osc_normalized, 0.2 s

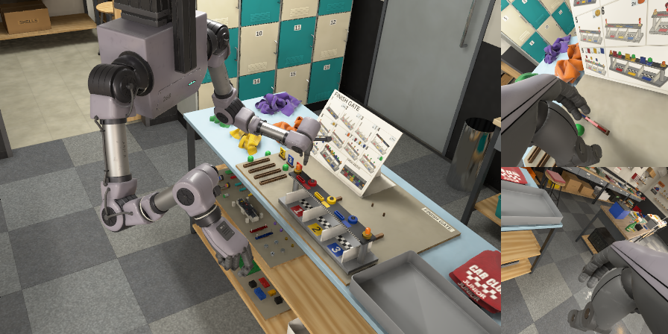R 481 -330 324, 0 0 -100, 100 0 0, 43, tips 15 18 124, 23 76 125, 5 76 125, -11 40 65, -27 38 59. L 308 502 118, 0 0 -100, 52 -86 0, 47, tips 15 -16 124, 23 -77 125, 5 -77 125, -11 -40 66, -27 -38 59. Base. Camera 918 -1062 1203, -40 72 -57, 86 51 4

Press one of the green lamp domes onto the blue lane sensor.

[0.000, 0.000, 0.000, 0.000, 0.000, 0.000, 0.12, 0.000, 0.000, 0.000, 0.000, 0.000, 0.000, 0.000, 0.000, 0.000, 0.000, 0.000, 0.000, 0.000, 0.000, 0.000, -0.263, 0.080, -0.129, 0.000, 0.002, 0.385, 0.03, 0.000, 0.000, 0.000, 0.000, 0.000, 0.000, 0.000, 0.000, 0.000, 0.000, 0.000, 0.000, 0.000, 0.000, 0.000, 0.000, 0.000, 0.000]
